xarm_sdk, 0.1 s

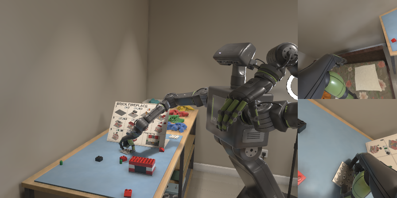R 475 -433 813, 0 -1 -100, 65 -76 0, 33, tips 15 14 109, 16 80 110, 7 44 74, -10 40 66, -21 39 60. L 275 403 1228, 0 0 -100, -100 0 0, 96, tips 15 12 123, 21 -106 124, 4 -106 125, -13 -107 122, -28 -104 102. Base. Camera 677 973 1410, -23 -96 -18, -97 23 3
right.set_servo_cartesian([475.5, -432.7, 813.3, 179.8, 0.3, 40.4])
right.set_gripper_position(291)
right.move_thumb(15.4, 14.0, 108.9)
right.move_index(15.7, 80.1, 109.7)
right.move_middle(6.6, 43.6, 74.3)
right.move_ring(-9.7, 40.5, 66.2)
right.move_little(-21.4, 39.3, 59.6)
left.set_servo_cartesian([275.3, 402.9, 1228.1, -180.0, -0.1, -90.0])
left.set_gripper_position(850)
left.move_thumb(15.0, 12.0, 123.1)
left.move_index(21.1, -105.7, 124.2)
left.move_middle(4.0, -106.2, 125.3)
left.move_ring(-12.6, -106.9, 121.5)
left.move_little(-28.2, -104.4, 102.2)
base.move(0.0, 0.0, 0.0)

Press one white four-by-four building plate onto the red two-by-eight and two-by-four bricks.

right.set_servo_cartesian([475.2, -433.0, 810.8, 179.9, 0.4, 40.4])
right.set_gripper_position(232)
right.move_thumb(16.4, 18.9, 107.0)
right.move_index(16.6, 75.1, 107.8)
right.move_middle(6.6, 43.7, 74.0)
right.move_ring(-9.8, 40.6, 65.5)
right.move_little(-21.2, 39.4, 59.6)
left.set_servo_cartesian([275.8, 402.5, 1228.1, -180.0, -0.1, -90.0])
base.move(-0.1, 0.1, 0.0)
